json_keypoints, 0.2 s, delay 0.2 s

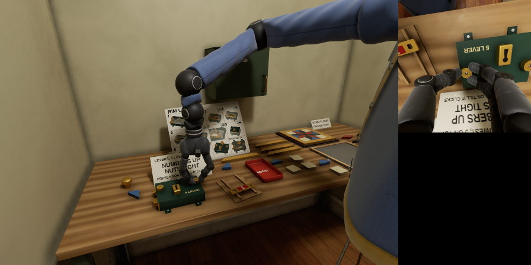R 635 -36 62, 1 -1 -100, 66 75 0, 11, tips 0 -17 175, 15 17 177, -15 17 178. Base. Camera 160 427 484, 66 -68 -34, -73 -68 -5
{"arm": {"points": [634.0, -34.9, 182.0, 624.5, -47.6, 62.0, 645.2, -24.0, 62.0], "thumb": [0.0, -16.8, 175.5], "index": [15.2, 17.3, 177.5], "middle": [-15.2, 16.9, 177.9]}, "base": [0.0, 0.0, 0.000]}

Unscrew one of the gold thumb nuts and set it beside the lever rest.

{"arm": {"points": [636.3, -34.7, 182.6, 637.8, -46.1, 62.7, 635.7, -26.2, 62.5], "thumb": [0.0, 7.1, 163.5], "index": [15.2, -0.9, 169.5], "middle": [-15.2, -4.4, 168.9]}}
